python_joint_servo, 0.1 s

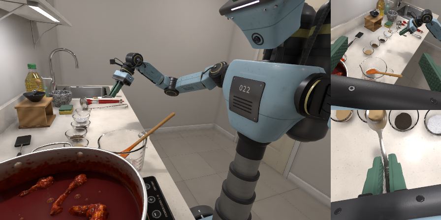R joints 38 58 -12 101 -110 87 -4, 516 -409 180, 54 22 -81, 39 -92 0, 10. L joints 82 38 -12 119 -85 88 17, 361 142 525, 48 -82 -29, -87 -49 -6, 110. Torso joints 331. Camera 579 436 395, -37 -87 -32, -93 36 9
right.servo_j([0.663, 1.018, -0.206, 1.758, -1.915, 1.513, -0.070])
right.gripper.move(0.010)
left.servo_j([1.431, 0.662, -0.213, 2.075, -1.480, 1.535, 0.295])
left.gripper.move(0.110)
torso.move(0.331)

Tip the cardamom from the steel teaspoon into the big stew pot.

right.servo_j([0.787, 0.936, -0.300, 1.800, -1.942, 1.580, -0.006])
right.gripper.move(0.000)
left.servo_j([1.430, 0.662, -0.212, 2.075, -1.479, 1.535, 0.294])
